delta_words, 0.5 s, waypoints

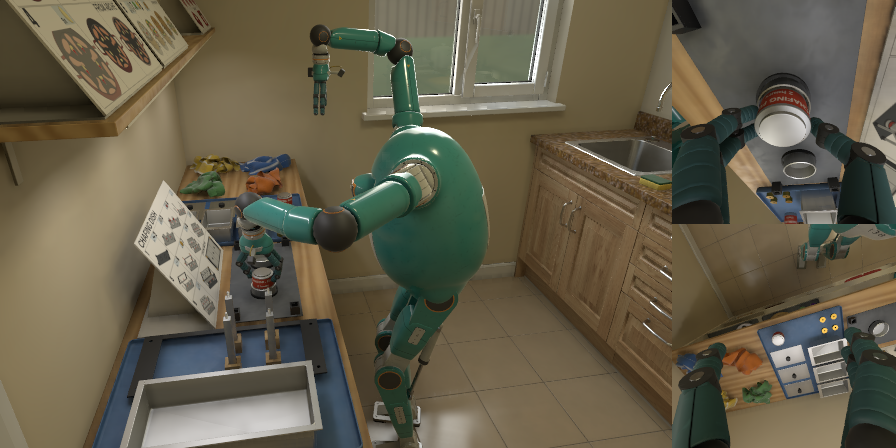R -55 365 1726, 0 100 0, -10 0 -99, 126, tips 0 -75 146, 12 74 147, -12 74 147. L -216 708 1152, 3 98 21, -99 1 10, 51, tips 0 34 145, 12 -35 146, -12 -34 146. Base. Camera 775, -1 43 90, 100 1 0

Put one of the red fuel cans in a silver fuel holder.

R right 0 L down 10 tipaway 1 close 15t500487497i500511498m500510498 B500500500
